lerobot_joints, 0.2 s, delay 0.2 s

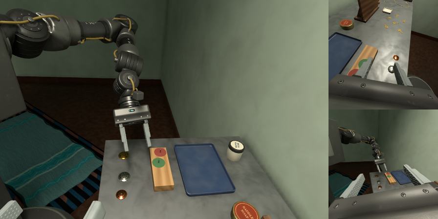R joints 70 33 -61 93 -42 45 -135, 514 -19 1096, -30 95 -7, 90 31 31, 110. L joints 47 86 -71 139 -22 -20 -105, 421 306 902, 59 -50 -63, -69 -72 -7, 59. Torso joints 686. Camera 674 -83 1339, -35 77 -54, 88 47 10
{"right_j1.pos": 70.4, "right_j2.pos": 32.7, "right_j3.pos": -60.5, "right_j4.pos": 92.7, "right_j5.pos": -41.9, "right_j6.pos": 45.4, "right_j7.pos": -135.2, "right_grip.pos": 100, "left_j1.pos": 47.4, "left_j2.pos": 85.8, "left_j3.pos": -71.4, "left_j4.pos": 139.0, "left_j5.pos": -21.9, "left_j6.pos": -19.7, "left_j7.pos": -104.8, "left_grip.pos": 54, "t1.pos": 686.1}

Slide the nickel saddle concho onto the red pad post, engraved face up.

{"right_j1.pos": 70.3, "right_j2.pos": 32.7, "right_j3.pos": -60.5, "right_j4.pos": 92.7, "right_j5.pos": -41.9, "right_j6.pos": 45.4, "right_j7.pos": -135.2, "right_grip.pos": 100, "left_j1.pos": 48.5, "left_j2.pos": 75.3, "left_j3.pos": -74.4, "left_j4.pos": 133.9, "left_j5.pos": -32.3, "left_j6.pos": -18.1, "left_j7.pos": -107.3, "left_grip.pos": 54, "t1.pos": 686.4}
